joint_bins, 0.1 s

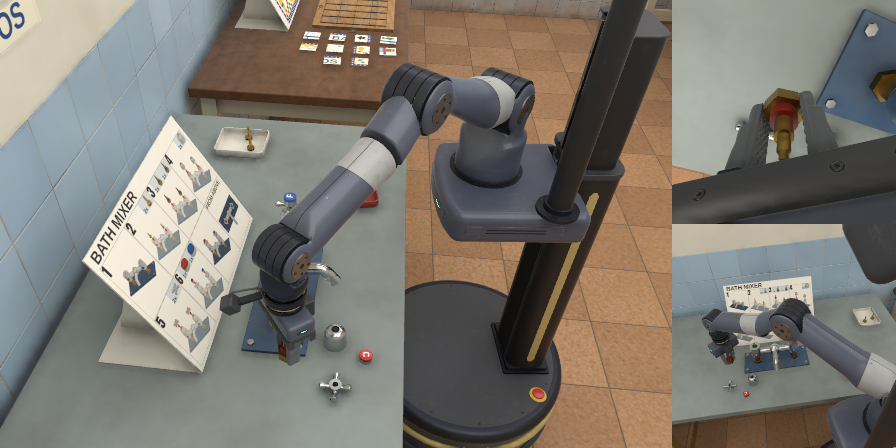R joints -49 72 33 0 75 18, 488 497 908, 0 0 -100, 51 -86 0, 29. Torso joints 549. Base. Camera 429 1111 1732, -2 -75 -66, -100 1 2

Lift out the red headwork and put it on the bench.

127 133 126 126 125 164 0 128 128 128 128
